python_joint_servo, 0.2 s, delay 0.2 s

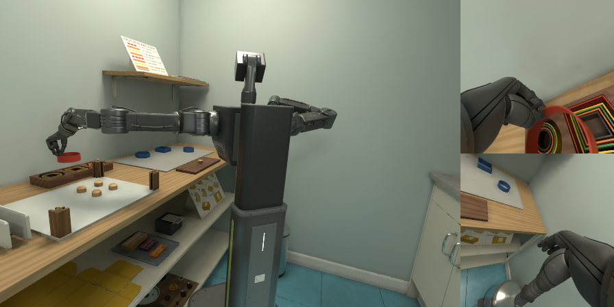R joints 141 84 -119 137 79 -78 54, 405 -286 226, 0 0 -100, 100 0 0, 81, tips 13 -10 103, 18 89 104, 3 90 105, -11 90 102, -24 88 86. L joints 83 94 -86 67 66 -55 44, 390 761 120, 4 3 -100, -47 -88 -5, 0, tips 13 -35 103, 19 -42 105, 5 -42 105, -8 -35 47, -18 -35 43. Torso joints 724. Base. Camera -896 494 406, 89 -40 -22, -40 -92 6
right.servo_j([2.456, 1.469, -2.081, 2.397, 1.385, -1.368, 0.941])
right.gripper.move(0.081)
right.move_thumb(0.013, -0.010, 0.103)
right.move_index(0.018, 0.089, 0.104)
right.move_middle(0.003, 0.090, 0.105)
right.move_ring(-0.011, 0.090, 0.102)
right.move_little(-0.024, 0.088, 0.086)
left.servo_j([1.447, 1.641, -1.504, 1.173, 1.159, -0.962, 0.772])
left.gripper.move(0.000)
left.move_thumb(0.013, -0.035, 0.103)
left.move_index(0.019, -0.042, 0.105)
left.move_middle(0.005, -0.042, 0.105)
left.move_ring(-0.008, -0.035, 0.047)
left.move_little(-0.018, -0.035, 0.043)
torso.move(0.724)
base.move(0.000, 0.000, 0.000)

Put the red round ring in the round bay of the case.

right.servo_j([2.456, 1.470, -2.081, 2.397, 1.385, -1.369, 0.940])
left.servo_j([1.334, 1.547, -1.598, 0.813, 1.394, -0.740, 0.588])
left.move_thumb(0.017, -0.064, 0.086)
left.move_index(0.015, -0.025, 0.096)
left.move_middle(0.004, -0.027, 0.095)
left.move_ring(-0.009, -0.035, 0.047)
